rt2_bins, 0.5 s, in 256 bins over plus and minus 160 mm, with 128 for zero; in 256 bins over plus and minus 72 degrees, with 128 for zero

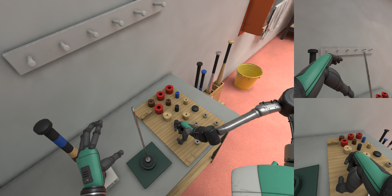R 532 -128 71, 29 48 -83, 84 -53 -1, 26, tips 16 18 106, 16 75 108, 6 44 74, -10 41 65, -21 39 59. L 541 162 412, 55 -71 -44, -66 -5 -75, 96, tips 15 12 123, 21 -106 124, 4 -106 125, -13 -107 122, -28 -104 102. Base. Camera 265 175 839, 57 -35 -75, -63 -77 -11

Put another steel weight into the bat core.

0 125 69 129 127 128 93 185 128 128 128 128 128 128 128 128 128 128 128 128 128 128 128 128 128 128 128 128 128 0 128 128 128 128 128 128 128 128 128 128 128 128 128 128 128 128 128 128
